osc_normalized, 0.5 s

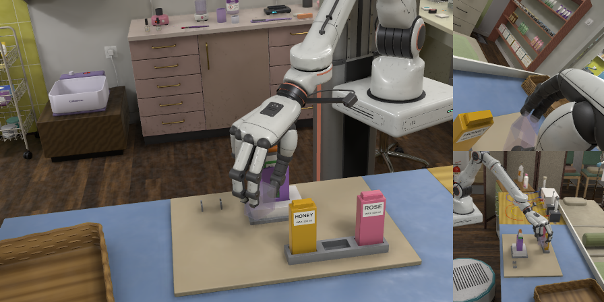R 394 -674 968, 8 -27 -96, 34 -90 28, 54, tips 22 30 176, 34 105 178, 9 105 178, -15 60 80, -31 59 73. Base. Camera 1193 -1130 1516, -81 39 -44, 46 88 -7

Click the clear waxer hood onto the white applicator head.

[-0.252, 0.248, 0.376, -0.027, -0.018, -0.572, 0.43, 0.000, 0.000, 0.000, 0.000, 0.000, 0.000, 0.000, 0.000, 0.000, 0.000, 0.000, 0.000, 0.000, 0.000, 0.000, 0.000, 0.000, 0.000]
